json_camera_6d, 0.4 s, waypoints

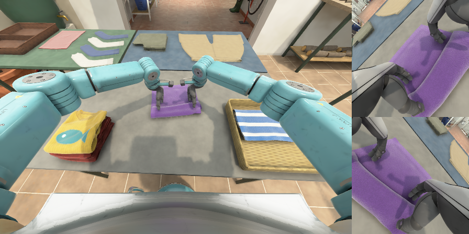R 89 -84 647, 5 83 55, -12 -54 83, 66, tips 15 7 124, 21 87 125, 4 87 125. L -86 -71 634, -2 83 55, -3 55 -83, 65, tips 15 -7 124, 21 -87 126, 4 -87 125. Base. Head 0 56. Camera 1330, 0 -56 -83
{"right": {"position": [0.089, -0.084, 0.647], "rotation": [-0.991, 0.114, -0.074, -0.124, -0.540, 0.833], "gripper": 0.066, "thumb": [0.015, 0.007, 0.124], "index": [0.021, 0.087, 0.125], "middle": [0.004, 0.087, 0.125]}, "left": {"position": [-0.086, -0.071, 0.634], "rotation": [0.999, 0.031, -0.019, -0.033, 0.552, -0.833], "gripper": 0.065, "thumb": [0.015, -0.007, 0.124], "index": [0.021, -0.087, 0.126], "middle": [0.004, -0.087, 0.125]}, "base": [0.000, 0.000, 0.000], "head": [0.001, 0.979]}

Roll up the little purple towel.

{"right": {"position": [0.093, -0.024, 0.608], "rotation": [-0.991, 0.113, -0.076, -0.129, -0.590, 0.797], "gripper": 0.066, "thumb": [0.015, 0.006, 0.124], "index": [0.021, 0.087, 0.125], "middle": [0.005, 0.088, 0.125]}, "left": {"position": [-0.084, -0.017, 0.604], "rotation": [0.999, 0.033, -0.016, -0.032, 0.579, -0.814], "gripper": 0.066, "thumb": [0.015, -0.006, 0.124], "index": [0.021, -0.087, 0.126], "middle": [0.004, -0.087, 0.125]}, "base": [0.000, 0.000, 0.000], "head": [0.003, 0.977]}
